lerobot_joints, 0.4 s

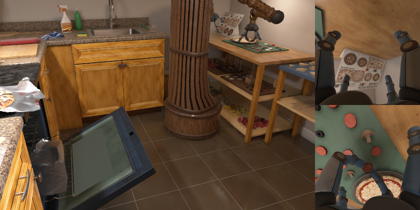R joints 56 63 -98 113 62 -93 -11, 589 -214 856, 0 0 -100, 36 93 0, 29, tips 0 -24 163, 137 0 165, 0 24 163, -137 0 166. L joints 26 11 -24 125 -1 -99 -37, 686 301 947, 58 10 -81, -68 60 -41, 195, tips 0 110 179, 110 0 179, 0 -110 179, -110 0 179. Torso joints 368. Base. Camera -1848 -1466 1353, 61 66 -43, 74 -68 0
{"right_j1.pos": 56.0, "right_j2.pos": 62.5, "right_j3.pos": -98.1, "right_j4.pos": 112.8, "right_j5.pos": 61.6, "right_j6.pos": -93.4, "right_j7.pos": -11.3, "right_grip.pos": 15, "right_thumb_x.pos": 0.0, "right_thumb_y.pos": -24.2, "right_thumb_z.pos": 162.5, "right_index_x.pos": 136.7, "right_index_y.pos": 0.0, "right_index_z.pos": 164.6, "right_middle_x.pos": 0.1, "right_middle_y.pos": 24.4, "right_middle_z.pos": 163.2, "right_ring_x.pos": -136.6, "right_ring_y.pos": 0.0, "right_ring_z.pos": 165.5, "left_j1.pos": 25.7, "left_j2.pos": 11.1, "left_j3.pos": -23.5, "left_j4.pos": 125.0, "left_j5.pos": -0.8, "left_j6.pos": -99.3, "left_j7.pos": -36.6, "left_grip.pos": 100, "left_thumb_x.pos": 0.0, "left_thumb_y.pos": 109.8, "left_thumb_z.pos": 178.8, "left_index_x.pos": 109.7, "left_index_y.pos": 0.0, "left_index_z.pos": 178.9, "left_middle_x.pos": 0.0, "left_middle_y.pos": -109.7, "left_middle_z.pos": 178.8, "left_ring_x.pos": -109.8, "left_ring_y.pos": 0.0, "left_ring_z.pos": 178.8, "t1.pos": 367.6, "forward.pos": 0.0, "left.pos": 0.0, "turn_left.pos": 0.0}

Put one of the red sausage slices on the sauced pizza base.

{"right_j1.pos": 43.5, "right_j2.pos": 63.8, "right_j3.pos": -92.2, "right_j4.pos": 107.8, "right_j5.pos": 64.4, "right_j6.pos": -95.7, "right_j7.pos": -5.7, "right_grip.pos": 13, "right_thumb_x.pos": 0.0, "right_thumb_y.pos": -22.9, "right_thumb_z.pos": 161.9, "right_index_x.pos": 136.9, "right_index_y.pos": 0.0, "right_index_z.pos": 164.4, "right_middle_x.pos": 0.1, "right_middle_y.pos": 22.2, "right_middle_z.pos": 162.2, "right_ring_x.pos": -141.2, "right_ring_y.pos": 0.0, "right_ring_z.pos": 161.4, "left_j1.pos": 25.7, "left_j2.pos": 11.0, "left_j3.pos": -23.5, "left_j4.pos": 125.0, "left_j5.pos": -0.8, "left_j6.pos": -99.3, "left_j7.pos": -36.7, "left_grip.pos": 100, "left_thumb_x.pos": 0.0, "left_thumb_y.pos": 109.8, "left_thumb_z.pos": 178.8, "left_index_x.pos": 109.7, "left_index_y.pos": 0.0, "left_index_z.pos": 178.9, "left_middle_x.pos": 0.0, "left_middle_y.pos": -109.7, "left_middle_z.pos": 178.8, "left_ring_x.pos": -109.8, "left_ring_y.pos": 0.0, "left_ring_z.pos": 178.8, "t1.pos": 368.1, "forward.pos": 0.0, "left.pos": 0.1, "turn_left.pos": 0.0}
